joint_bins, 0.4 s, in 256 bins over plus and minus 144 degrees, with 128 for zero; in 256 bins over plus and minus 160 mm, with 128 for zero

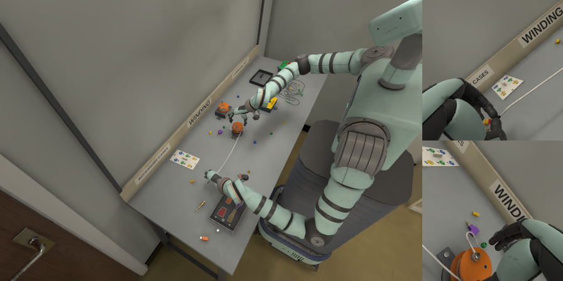R joints 65 28 -74 95 55 -86 101, 495 4 82, -1 0 -100, 98 17 0, 60, tips 13 3 105, 18 75 105, 4 76 105. L joints -5 23 9 108 55 -51 5, 451 335 45, 36 -19 -91, -93 4 -37, 0, tips 14 -31 91, 16 -45 92, 5 -37 57. Torso joints 297. Base. Camera 163 737 906, 36 -52 -77, -85 -53 -3

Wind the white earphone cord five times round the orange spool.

126 114 135 115 140 93 171 189 128 128 128 128 128 128 128 128 128 128 128 128 128 128 128 128 1 128 128 128 128 128 128 128 128 128 128 128 128 128
